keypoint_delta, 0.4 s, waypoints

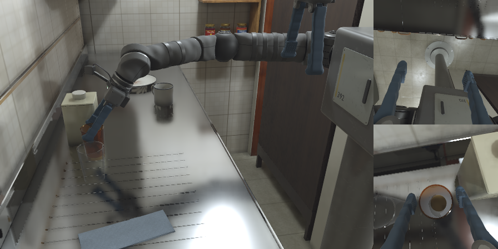R -288 432 870, -58 81 -11, -18 0 98, 88. L 243 171 678, 0 100 0, -8 0 100, 124. Camera 529, 0 43 90, 100 0 0

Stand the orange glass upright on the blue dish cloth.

R500510500500499501500499501 L500500500
